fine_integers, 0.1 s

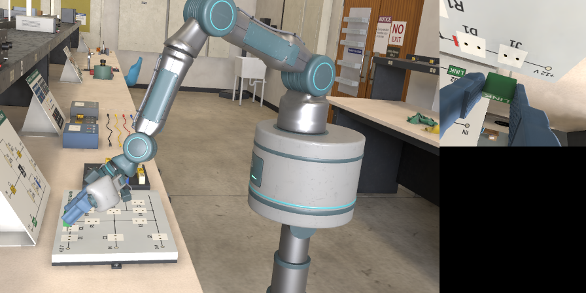R 684 291 92, 66 7 -75, -10 99 0, 37. Base. Camera 498 1468 597, -14 -96 -24, -99 12 9
68379,29111,9184,-1208,24120,483,3651,0,0,0

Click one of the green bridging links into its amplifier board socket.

67727,29469,7810,-1267,24107,653,2725,1,21,0
